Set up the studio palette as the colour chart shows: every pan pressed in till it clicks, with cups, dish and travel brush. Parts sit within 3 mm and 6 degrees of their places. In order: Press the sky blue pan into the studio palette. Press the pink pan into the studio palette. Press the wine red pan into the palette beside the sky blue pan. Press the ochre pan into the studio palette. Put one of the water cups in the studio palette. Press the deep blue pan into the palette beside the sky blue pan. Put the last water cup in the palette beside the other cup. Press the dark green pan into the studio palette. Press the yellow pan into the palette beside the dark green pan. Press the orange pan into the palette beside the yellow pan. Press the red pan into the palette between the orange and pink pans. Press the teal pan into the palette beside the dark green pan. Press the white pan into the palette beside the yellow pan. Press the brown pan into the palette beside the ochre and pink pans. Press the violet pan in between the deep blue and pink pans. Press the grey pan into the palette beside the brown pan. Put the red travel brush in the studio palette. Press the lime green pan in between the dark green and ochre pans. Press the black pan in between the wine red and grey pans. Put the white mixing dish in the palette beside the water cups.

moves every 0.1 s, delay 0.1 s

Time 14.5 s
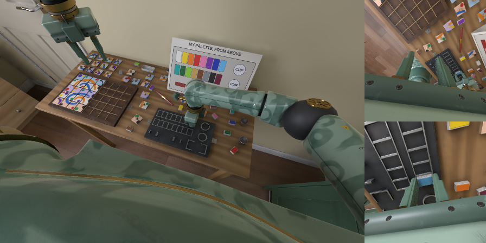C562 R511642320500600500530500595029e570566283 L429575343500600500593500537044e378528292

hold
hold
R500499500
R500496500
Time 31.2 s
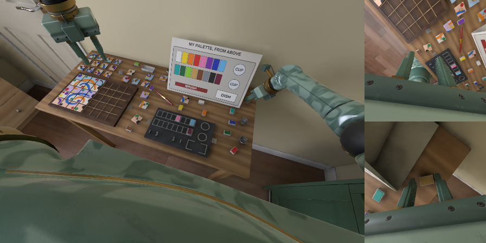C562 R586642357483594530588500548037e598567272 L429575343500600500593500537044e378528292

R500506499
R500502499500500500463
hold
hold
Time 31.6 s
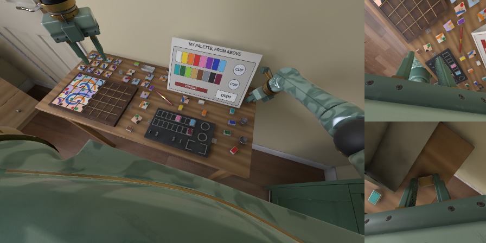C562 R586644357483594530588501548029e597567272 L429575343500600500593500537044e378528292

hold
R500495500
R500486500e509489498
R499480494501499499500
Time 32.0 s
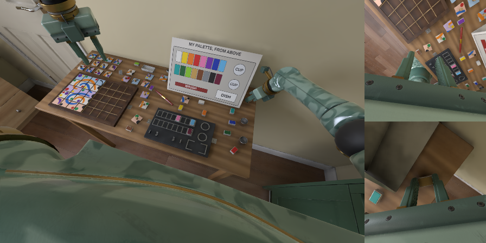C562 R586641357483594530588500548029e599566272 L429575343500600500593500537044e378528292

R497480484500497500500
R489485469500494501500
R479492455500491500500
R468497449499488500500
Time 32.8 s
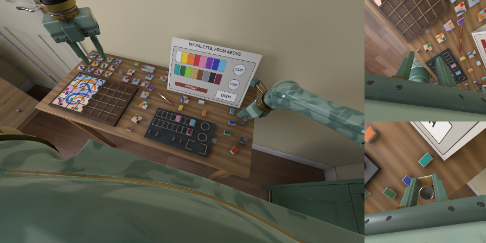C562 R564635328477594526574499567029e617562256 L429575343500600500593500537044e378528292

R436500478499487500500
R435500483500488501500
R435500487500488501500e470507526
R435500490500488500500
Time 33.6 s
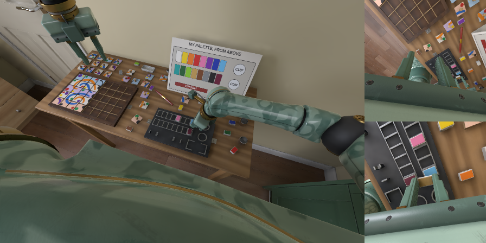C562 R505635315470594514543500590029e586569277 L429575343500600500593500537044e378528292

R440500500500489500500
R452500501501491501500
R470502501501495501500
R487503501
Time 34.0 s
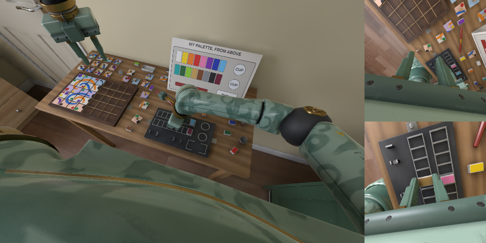C562 R485636315468594510531500595029e568571281 L429575343500600500593500537044e378528292

R496503500500499500500
R500502500
hold
R501500500
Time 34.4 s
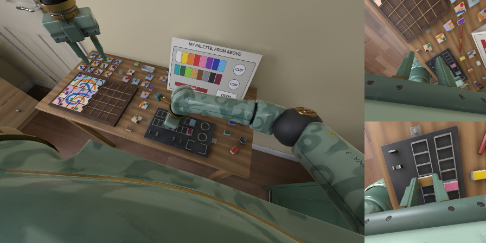C562 R484637315468594510530500595029e567572281 L429575343500600500593500537044e378528292

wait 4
R501500500
hold
hold
hold
R500504500
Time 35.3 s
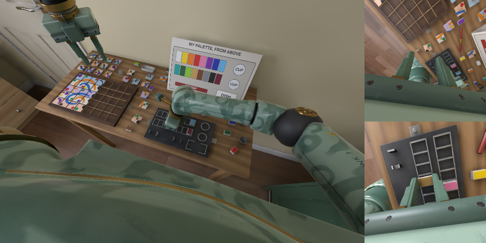C562 R484637315468594510530500595029e567572281 L429575343500600500593500537044e378528292

R500509500500501500500
R500511499
R500511499
R500510499
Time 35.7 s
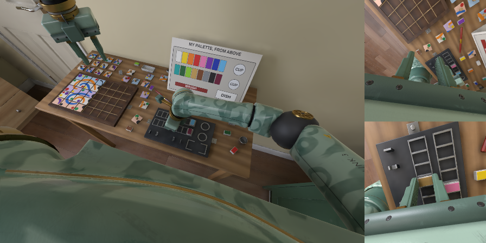C562 R484641316468594510531500595029e566574280 L429575343500600500593500537044e378528292

R501510500
R501505500
R500499500
R500497499
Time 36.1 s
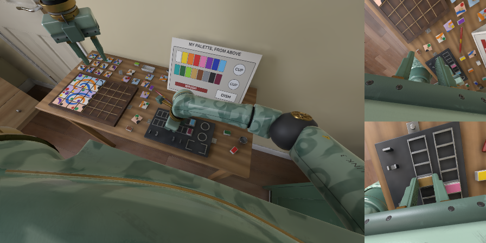C562 R484641315468594510531500595029e566574280 L429575343500600500593500537044e378528292

hold
hold
hold
R500497500500500500510
R500497500500500500508
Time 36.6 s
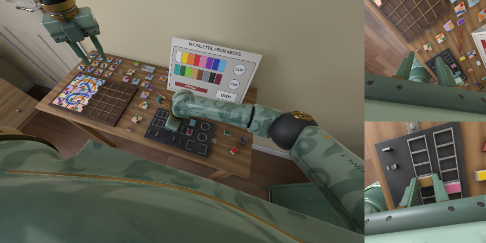C562 R484641315468594510531500595029e566574280 L429575343500600500593500537044e378528292

hold
hold
R501499499
R501495499
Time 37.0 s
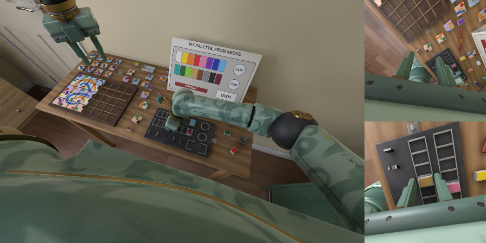C562 R484640315468594510531500595037e566573280 L429575343500600500593500537044e378528292

R503490500500501500500
R512487501500506499500
R525486502499513497479
R545490503498522496500
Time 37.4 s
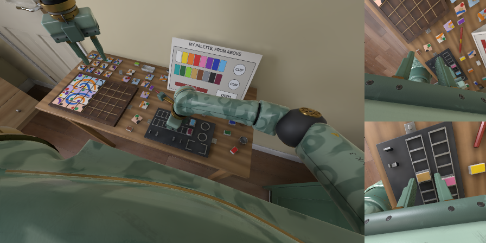C562 R488636316470594512537500593037e569572281 L429575343500600500593500537044e378528292

R561497504496529495500
R570500504495533494500
R572500504494534494500e540486490
R572500503494535495500e539485488
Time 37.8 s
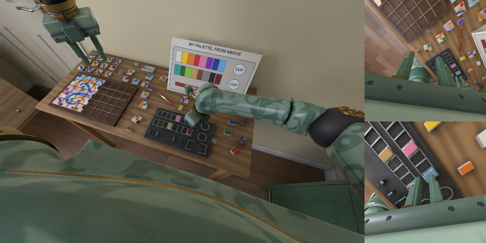C562 R517634318486598517577500564016e589565277 L429575343500600500593500537044e378528292

R572501503493535496500
R572501502492535497500
R572500502492535497500
R571500501492535498500
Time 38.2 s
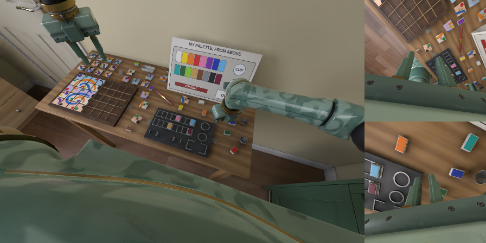C562 R548634320498599510599500517016e604560270 L429575343500600500593500537044e378528292

R568500501492534500500
R557500501494529501500
R543500501495521500500
R524500501497512500500
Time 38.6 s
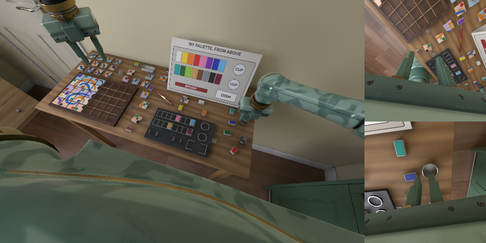C562 R571635321500600502597501477016e611558265 L429575343500600500593500537044e377528292

R508499500
hold
hold
R501500500
hold
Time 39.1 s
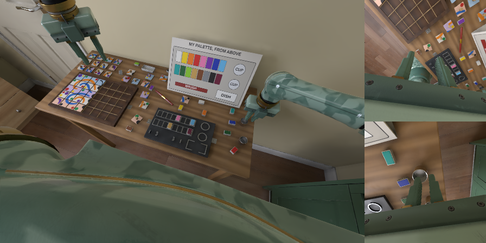C562 R575635321500600500596500471016e613557263 L429575343500600500593500537044e378528292

R500501499
R500506499
R501512499
R501519499
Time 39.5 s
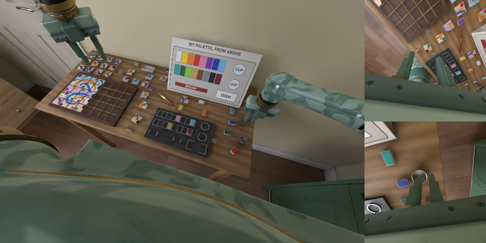C562 R575637321500600500596500471016e613558263 L429575343500600500593500537044e378528292

R501521499
R499515499
R499506500500501500484
hold
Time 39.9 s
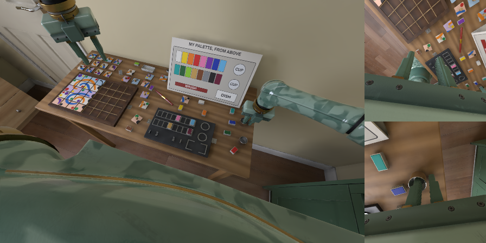C562 R575644321500600500596500471016e611562263 L429575343500600500593500537044e378528292

R501500500
hold
R501498500
R500491500
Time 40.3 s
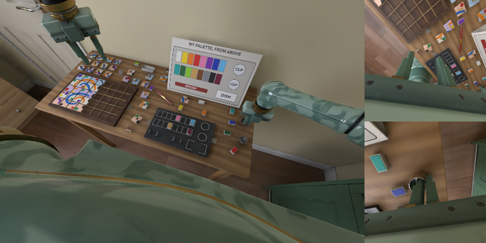C562 R575644321500600500595500470006e611562263 L429575343500600500593500537044e378528292

R498482499501499500500
R489479498500496500500
R477480498500493500500
R461487497500487499500
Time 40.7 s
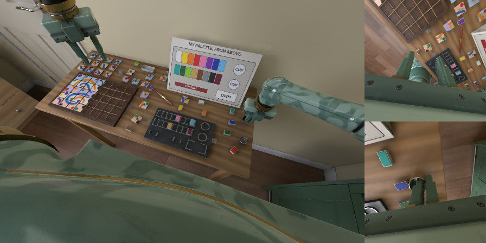C562 R572637320500600500596500473006e611558264 L429575343500600500593500537044e378528292

R447494496500483500500
R440499495499481500500
R438500494499480500500
R441500494500481500500
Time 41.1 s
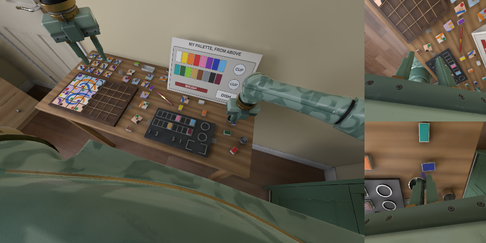C562 R553634319500600500600500495006e604559271 L429575343500600500593500537044e378528292

R447500495501483500500
R463501497500488501500
R479503498500493501500
R492503499
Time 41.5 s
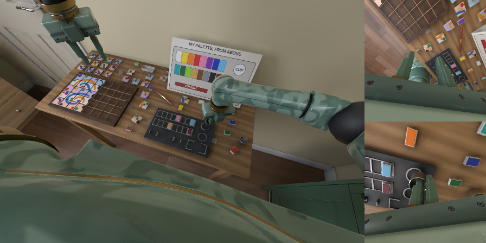C562 R530635316500600500598500521006e589562279 L429575343500600500593500537044e378528292

R498502499
hold
hold
R501500500
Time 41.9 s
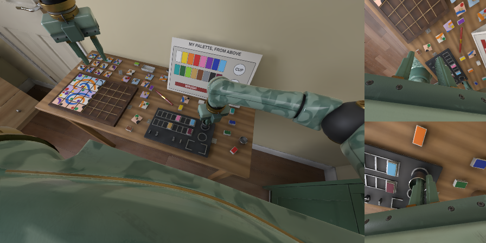C562 R529636316500600500598500522006e589562279 L429575343500600500593500537044e378528292

hold
R500501500
R500506499
R501510498
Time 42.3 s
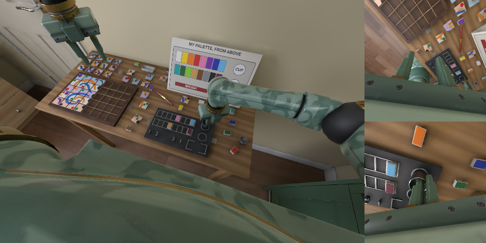C562 R529637316500600500598500522006e588563279 L429575343500600500593500537044e378528292

R502510499
R501508500
R500507499
R500506499
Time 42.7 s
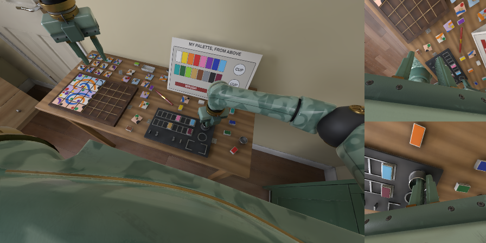C562 R529641316500600500598500522006e588565278 L429575343500600500593500537044e378528292

hold
hold
hold
R500503500500500499510
R500503500500500499507
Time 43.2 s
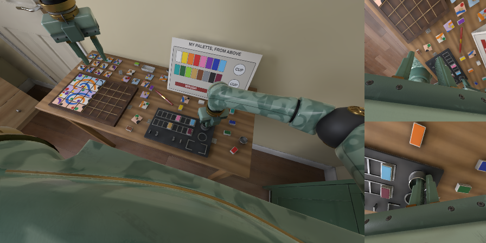C562 R529641316499600500598501522006e588566278 L429575343500600500593500537044e378528292

R500501500501500500500
hold
R500492499
R500481500
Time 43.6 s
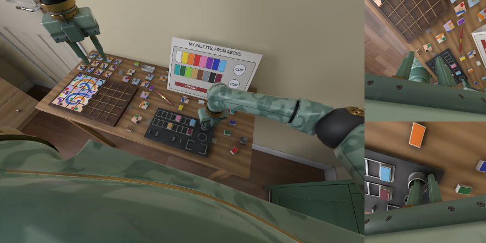C562 R529642316500600500598500522013e588565278 L429575343500600500593500537044e378528292

R503477501500501500500
R508482501499503500500
R518490503499508500524
R533497506500513500500
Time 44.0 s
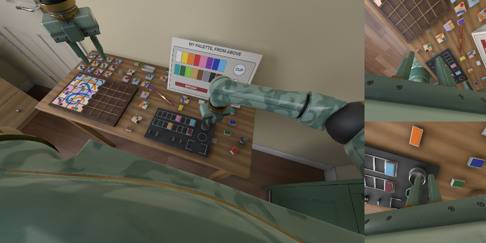C562 R532634316500600500598500518013e592561278 L429575343500600500593500537044e378528292

R545501508500517500500
R550502509500520500500
R546503509500519500500
R538507507500515500500
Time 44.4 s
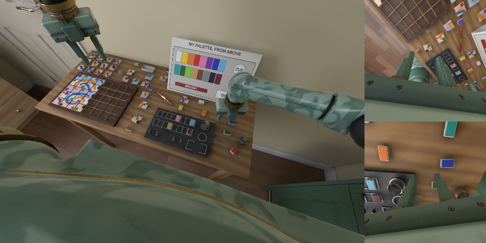C562 R551634321500600500600500492037e602559272 L429575343500600500593500537044e378528292

R525510504500510500500
R512509502
R503505501
R500502500
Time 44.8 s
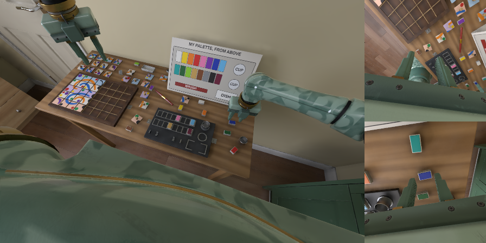C562 R560638322500600500598500480037e604561270 L429575343500600500593500537044e378528292

hold
R500500499500501500500
hold
hold
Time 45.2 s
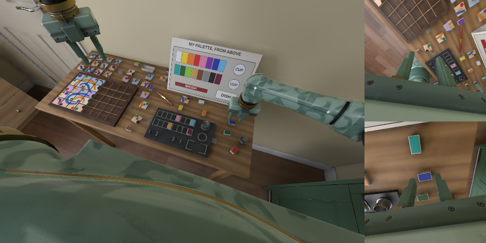C562 R560638322500600500598500479037e605561270 L429575343500600500593500537044e378528292

R499505499
R498511498
R498513498
R500511499
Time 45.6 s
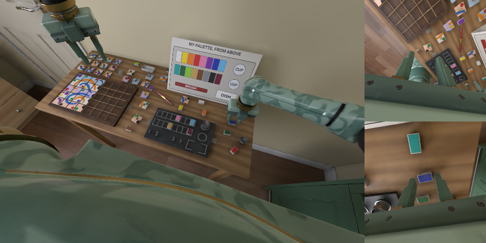C562 R559642322500600500598500479037e603563270 L429575343500600500593500537044e378528292

R501508499
R500504499500500499463
hold
hold
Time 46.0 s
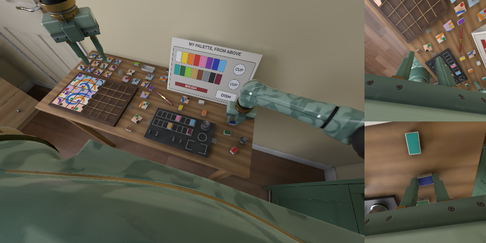C562 R559645322501600500598499479029e603564270 L429575343500600500593500537044e378528292

hold
R500498500
R500490500e504491501
R499480500500499501500e506486502
R492473500500494501500
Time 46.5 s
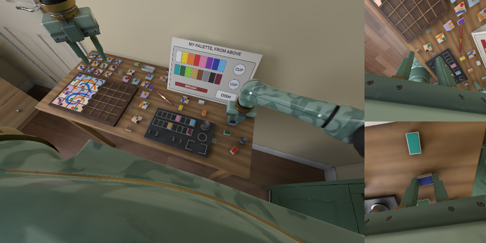C562 R559642322500600500598500479029e604561270 L429575342500600500593500537044e378528292

R484471500500487500500
R471481500500477499500
R461492500499470500500
R455498500499466500500
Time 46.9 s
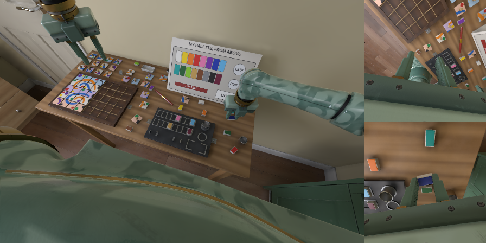C562 R552633322500600500600500499029e602558273 L429575343500600500593500537044e378528292

R455500500500465500500
R455500500500464500500
R454500500500464500500
R454500500500465500500
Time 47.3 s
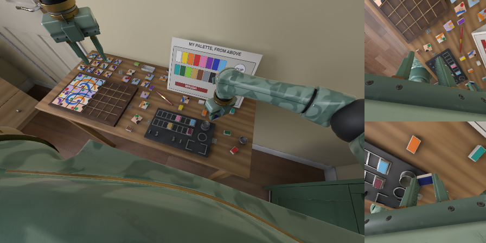C562 R531632322500600500583500555029e585561281 L429575343500600500593500537044e378528292

R455500500501465500500
R457500500501466500500
R461502500500470500500
R473506500500479500500
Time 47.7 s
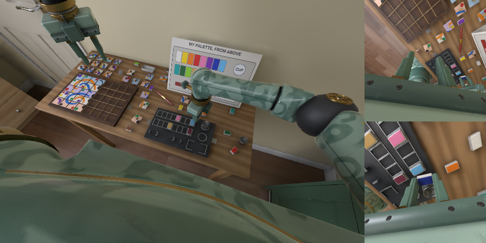C562 R511633322500600500545500589029e570563284 L429575343500600500593500537044e378528292

R486509500500488500500
R495510500500495501500
R499508499
R500504500501500500500
